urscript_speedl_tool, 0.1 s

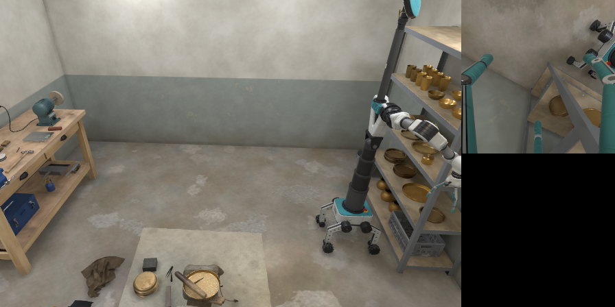R 1386 1341 1545, 0 100 1, 4 -1 100, 175, tips 0 -96 200, 83 48 200, -83 48 200. Base. Camera 1360, 0 53 85, 100 0 0

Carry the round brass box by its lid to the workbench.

speedl(in_tool([0.000, 0.000, 0.000, 0.00, 0.00, 0.00]), a=5)
rq_move(0)
set_thumb([0.000, 0.000, 0.000])
set_index([0.000, 0.000, 0.000])
set_middle([0.000, 0.000, 0.000])
set_base([-0.105, 0.122, 0.00])
